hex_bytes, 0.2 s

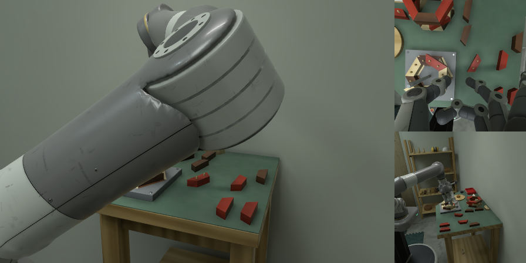R -50 224 723, 8 97 24, 94 0 -33, 32, tips 0 -33 176, 30 126 155, 0 22 178, -30 -25 119. Camera 336, 0 25 97, 100 -1 0

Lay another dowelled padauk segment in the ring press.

86F99B9E86FF800BB9CA6800800800800800800800800800800800800
